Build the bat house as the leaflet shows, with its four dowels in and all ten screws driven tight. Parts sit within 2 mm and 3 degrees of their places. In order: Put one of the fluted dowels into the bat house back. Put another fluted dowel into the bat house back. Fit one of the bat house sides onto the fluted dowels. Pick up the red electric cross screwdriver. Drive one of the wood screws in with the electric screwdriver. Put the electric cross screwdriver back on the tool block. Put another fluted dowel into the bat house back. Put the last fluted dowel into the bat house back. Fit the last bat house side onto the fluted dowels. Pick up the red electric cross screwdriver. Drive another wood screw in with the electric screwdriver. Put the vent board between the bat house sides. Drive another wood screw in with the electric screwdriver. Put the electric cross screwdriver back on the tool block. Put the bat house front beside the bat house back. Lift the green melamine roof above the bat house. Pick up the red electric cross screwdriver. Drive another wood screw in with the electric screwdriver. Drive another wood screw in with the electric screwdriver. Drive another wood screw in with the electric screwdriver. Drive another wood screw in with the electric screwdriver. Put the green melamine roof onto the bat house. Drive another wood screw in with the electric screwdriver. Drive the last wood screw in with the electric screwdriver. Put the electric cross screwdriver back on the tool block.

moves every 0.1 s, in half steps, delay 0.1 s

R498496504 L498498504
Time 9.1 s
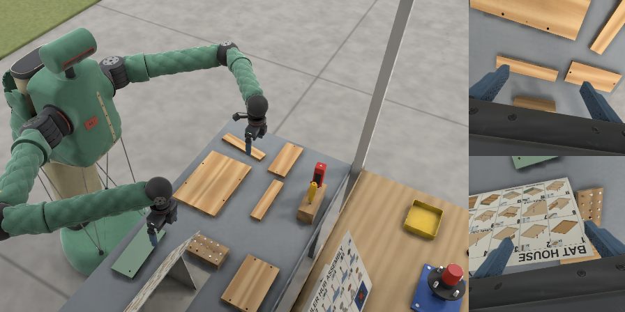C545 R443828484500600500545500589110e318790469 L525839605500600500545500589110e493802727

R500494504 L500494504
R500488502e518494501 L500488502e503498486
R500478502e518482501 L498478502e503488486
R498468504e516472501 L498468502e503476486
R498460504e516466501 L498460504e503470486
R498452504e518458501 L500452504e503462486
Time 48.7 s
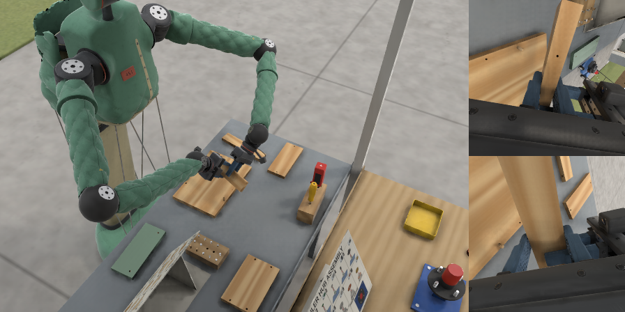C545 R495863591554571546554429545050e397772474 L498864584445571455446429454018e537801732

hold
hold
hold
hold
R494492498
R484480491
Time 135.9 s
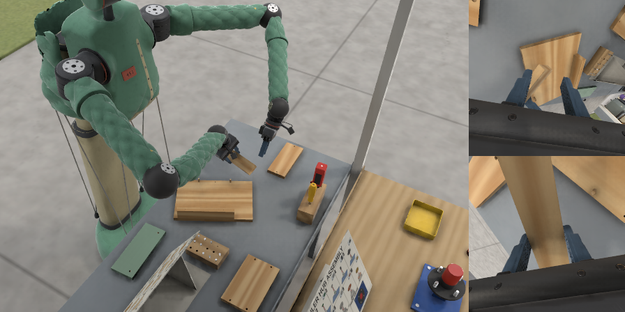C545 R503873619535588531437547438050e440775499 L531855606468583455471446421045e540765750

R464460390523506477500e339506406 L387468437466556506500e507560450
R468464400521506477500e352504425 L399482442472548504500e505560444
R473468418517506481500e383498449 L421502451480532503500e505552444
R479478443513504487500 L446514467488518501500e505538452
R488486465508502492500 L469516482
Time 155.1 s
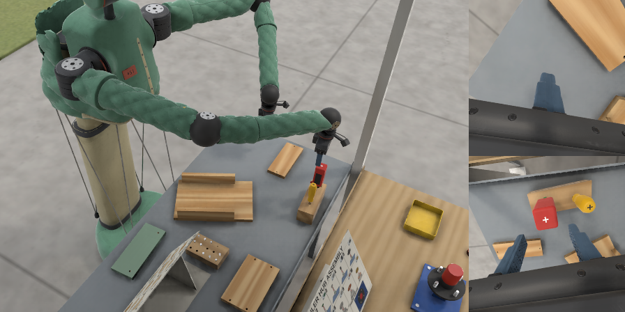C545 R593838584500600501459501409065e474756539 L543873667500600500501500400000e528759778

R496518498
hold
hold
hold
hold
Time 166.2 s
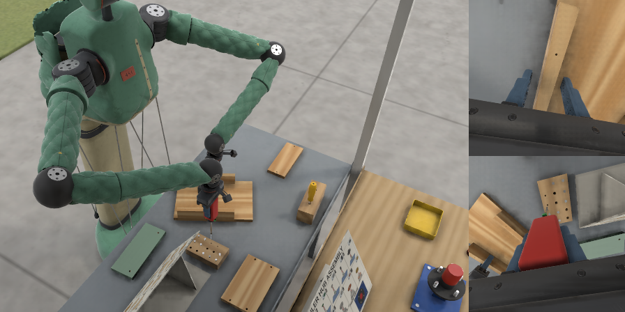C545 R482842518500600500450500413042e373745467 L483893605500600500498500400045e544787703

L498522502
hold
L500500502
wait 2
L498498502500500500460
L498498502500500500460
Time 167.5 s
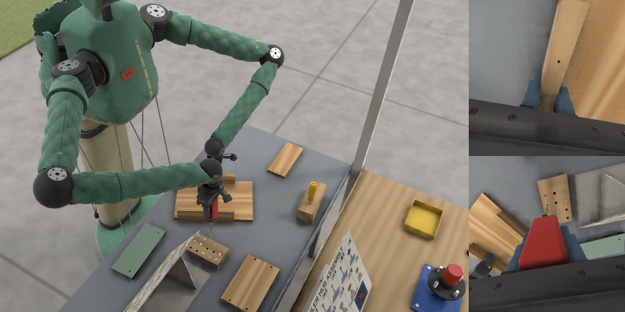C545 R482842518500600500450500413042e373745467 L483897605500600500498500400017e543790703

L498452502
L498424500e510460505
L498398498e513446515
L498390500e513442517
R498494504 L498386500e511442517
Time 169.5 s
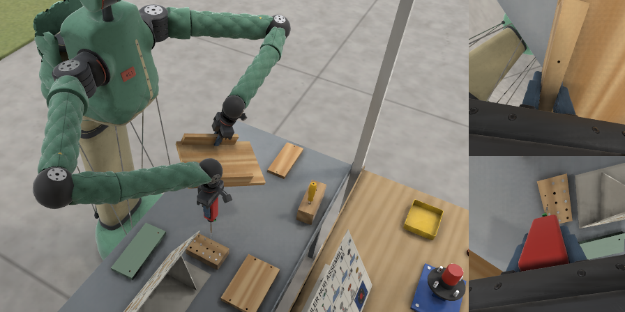C545 R482842518500600500450500413042e373746466 L483835605464593506531518407018e548762718

R498494504500498496500 L504494498501474524500
R498496506503492490500 L502494498503472524500
R495494510505484478500 L504492498502472526500e492530526
R491492516510474465500 L502490496501474524500e492528526
R485490517513466453500 L502492498501472524500e490530525
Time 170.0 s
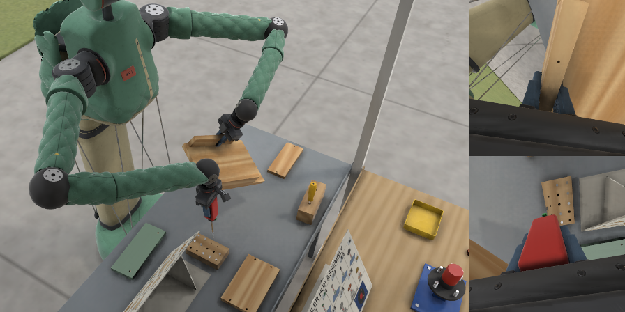C545 R481841519507600502455505411042e368746466 L484835604442581499547533418018e546769725

R485488519513462447500 L502492498503472524500e490530525
R485488521513462447500 L504492498503474524500e490530525
R485486523515462447500 L506492496503474524500e490530525
R485488523515462447500 L508494496503474524500e489534521
R487488521513464451500 L508494498503476522500e489532521
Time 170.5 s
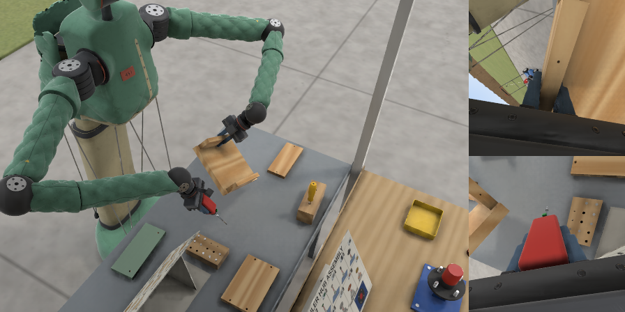C545 R478840524548584525498530405042e337755466 L485834602424564486556552436018e543777735

R487486519513468455500 L506494498501478518500e491524518
R487486517510474461500 L506492498501482516500
R487488513508478466500 L504494500501484514500
R487488513508478470500 L502492498499486512500
R487490513508478470500 L504494498499486512500
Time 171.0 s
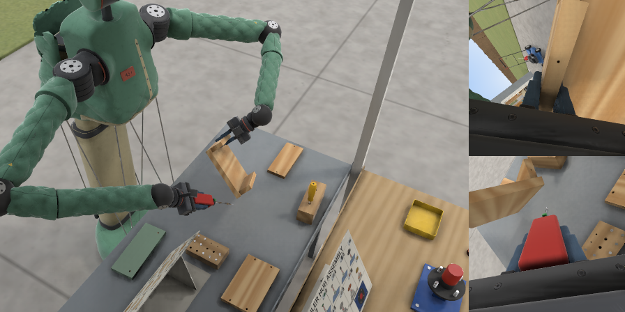C545 R475838528564562545530533411042e326759468 L486834601418552475556564448018e541781739

R487490513508480470500 L504494498499486512500
R487488513508480470500e492540508 L504494500499486512500
R487488515508480472500e496538506 L504492500499486510500
R487488515508480470500e498540506 L506492500501486512500
R485488515508476466500 L504494500501484514500
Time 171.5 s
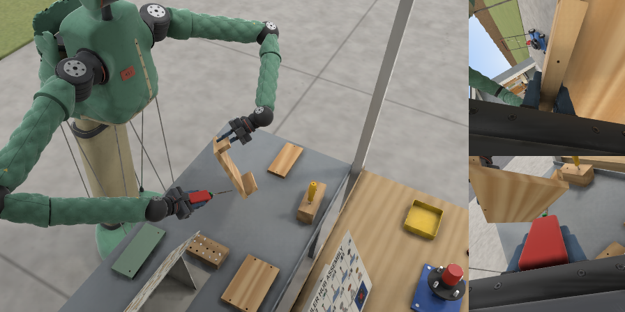C545 R472836531567542561554529421042e319767470 L487833600416543466554572457018e539784743

R483484517508474462500 L506492498501482516500
R481484521510470459500 L506494498501480518500
R478484529513468453500 L508494498503476522500e487524517
R486486541513468453500 L508492496505474524500e483532521
R503488558510474465500 L510492497505474524500e474550527
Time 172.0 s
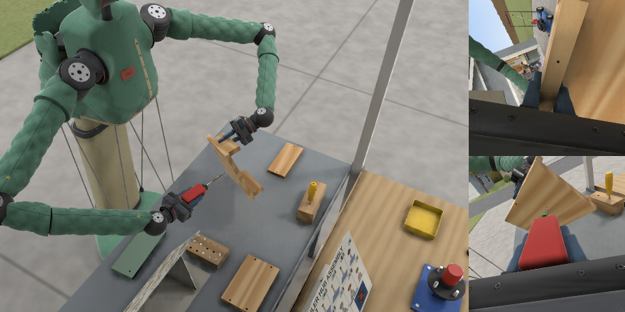C545 R467833535559513580579512439042e319778472 L489833599417530453547583470018e536789749

R518490561505484478500 L510492497505474524500e464568528
R519494549503492490500 L510494497505472524500e458576530
R510494531 L508494498504472526500e454578527
R503496514 L508492498504474526500e452576525
L508492496504474526500e453572521
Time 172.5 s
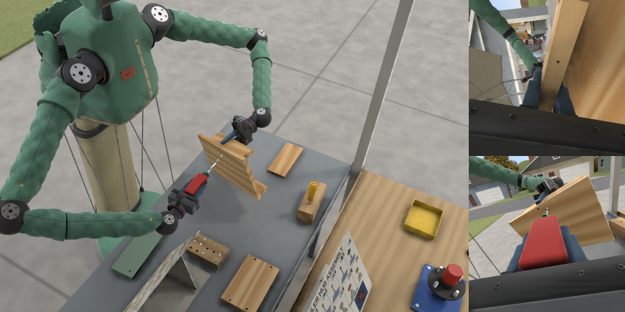C545 R470832546549499587587500451042e327787472 L492833597426515434532594486018e526804758

L510494495504472526500e449572521
L512496495504474526500e447574519
L512494497504474526500e447568517
L510494499505476524500e451562513
L508494500503480520500e461546508
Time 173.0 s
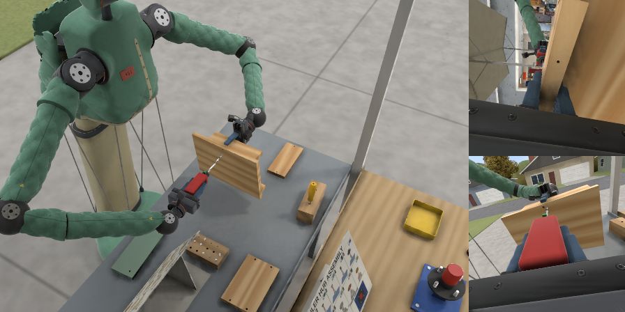C545 R470832547549499587587500451042e327787472 L495832596442504419510599498018e513820766

L506494500501488512500e476532501
L502494500500494506500
L498494502498498502500
L498494502
hold
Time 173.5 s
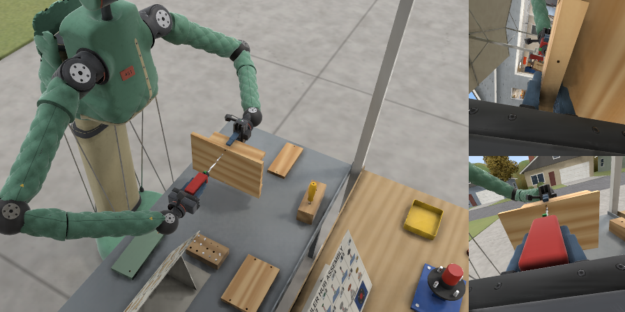C545 R470832547549499587587500451042e327788472 L497832595451501413500600501018e508826768

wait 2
L498492504
hold
L498494502496500502500
L498494502
hold
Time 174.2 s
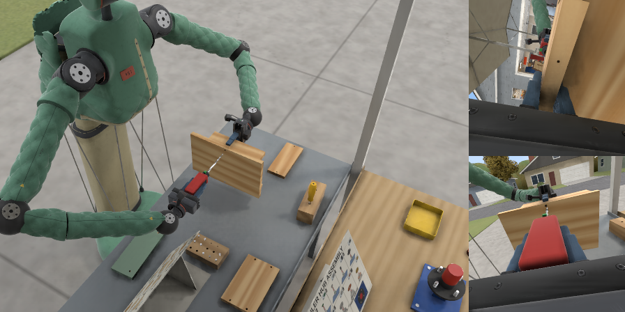C545 R470832547549499587587500451042e327788472 L496832595451501413500600501018e507826768

hold
hold
R498494506
R497494510
R497494512
R501494514
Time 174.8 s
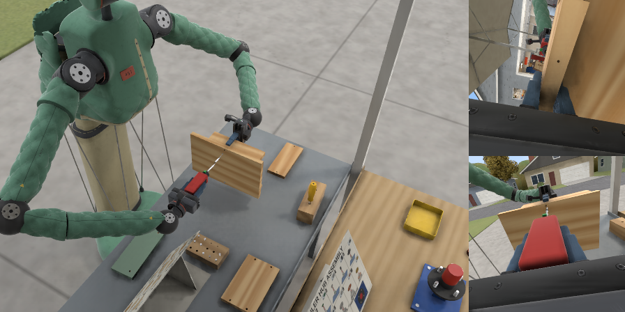C545 R470832547549499587587500451042e327788472 L496832595451500413500600500018e507827768

R503494514
R503496514
R503496514
R505496514
R505494512
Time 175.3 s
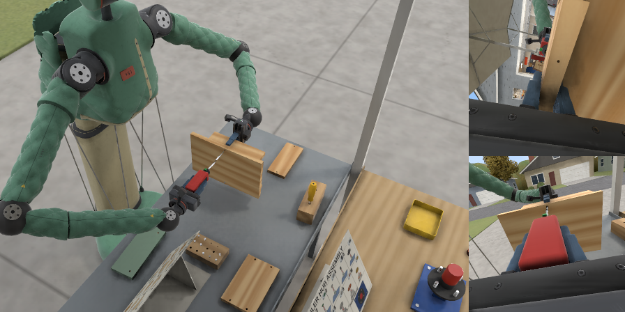C545 R470832550549499587587500451042e328789472 L496832595451500413500600500017e507827768

R505496512
R505496512
R505496514
R505496512
R505496514
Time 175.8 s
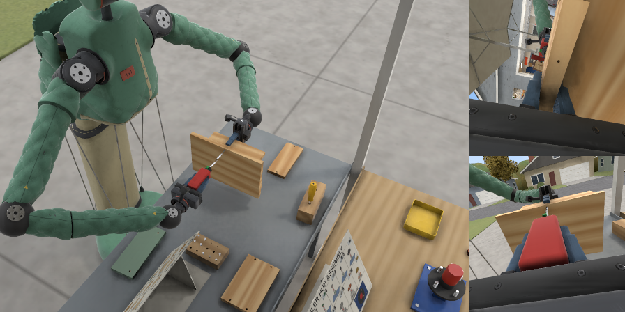C545 R472832553549499587587500451042e330790472 L496832595451500413500600500017e507827768

R505496514e520504497
R503494514
R503494512
R505496514
R505496514
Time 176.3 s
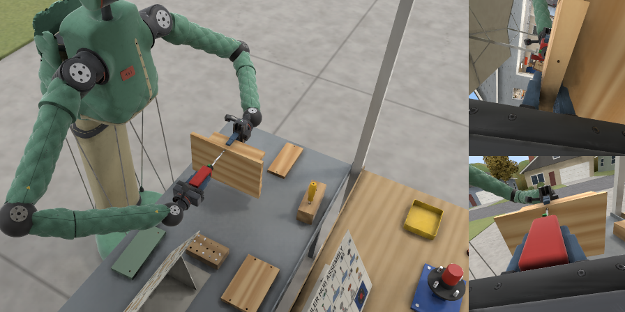C545 R474832555549499587587500451042e332790472 L496832595451500413500600500017e507827768

R505496514
R498496502 L498494502
hold
hold
hold
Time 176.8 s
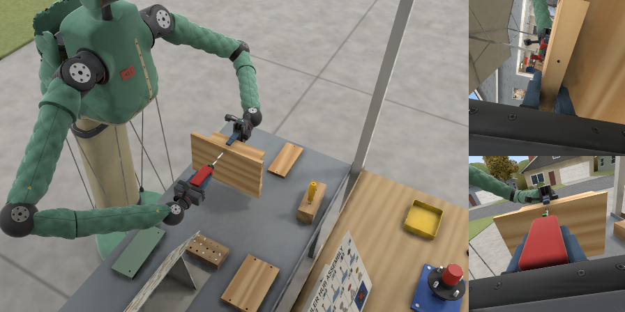C545 R474832556549499587587500451042e333791472 L496832595451500413500600500017e507827768

hold
hold
R500496506
R501496510
R503496514
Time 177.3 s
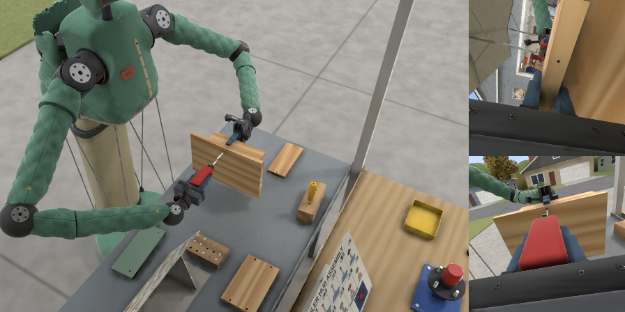C545 R474832556549499587587500451042e333791472 L497832595451500413500600500017e507827769

R505496518
R507494520
R509494523
R509494523
R509494523
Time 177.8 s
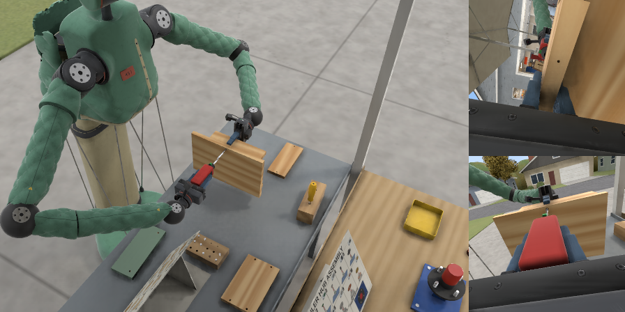C545 R475832558549500587587500451042e334792472 L497832596451500413500600500017e507826770

R509494525
R509494525
R509494525
R510494527
hold
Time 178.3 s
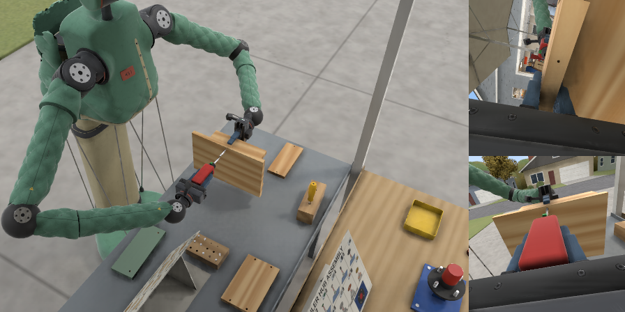C545 R476832559549500587587500451042e334792472 L498832597451500413500600501017e507826770

R510494527
hold
R508494527
R508492527
R510492529
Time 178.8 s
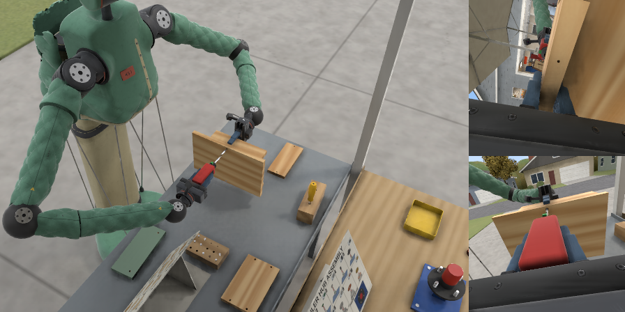C545 R476832559549500587587500451042e335793472 L498833597451501413500600501017e507826770

hold
hold
R508494527
R510494529
hold
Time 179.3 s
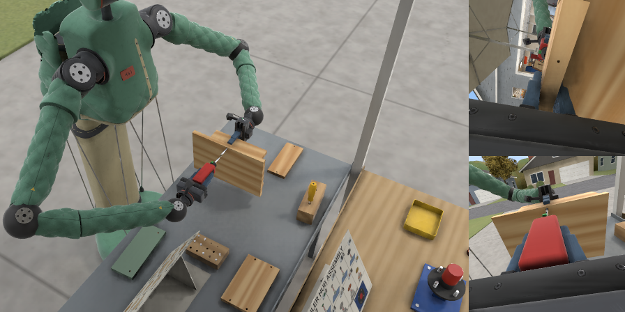C545 R476832560549500587587499451042e335793472 L498833597451500413499600501017e507826771

hold
hold
R508494527
hold
hold
